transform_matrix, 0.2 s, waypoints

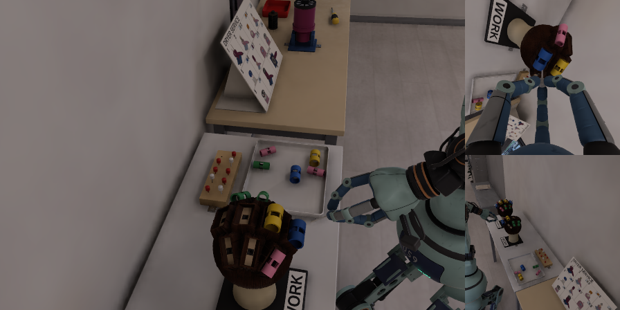R 360 6 271, 60 -51 -62, 47 -42 78, 7, tips 0 -13 146, 10 5 146, -10 5 146. Base. Camera 738 389 867, -31 -69 -65, -89 46 -5
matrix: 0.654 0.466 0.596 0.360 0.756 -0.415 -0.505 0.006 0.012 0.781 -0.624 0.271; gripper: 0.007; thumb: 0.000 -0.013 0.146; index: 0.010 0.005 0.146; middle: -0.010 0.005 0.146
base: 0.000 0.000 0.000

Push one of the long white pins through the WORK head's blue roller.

matrix: 0.641 0.465 0.611 0.369 0.768 -0.394 -0.505 0.013 0.006 0.793 -0.609 0.262; gripper: 0.000; thumb: 0.000 0.003 0.137; index: -0.010 -0.007 0.132; middle: 0.010 -0.007 0.132
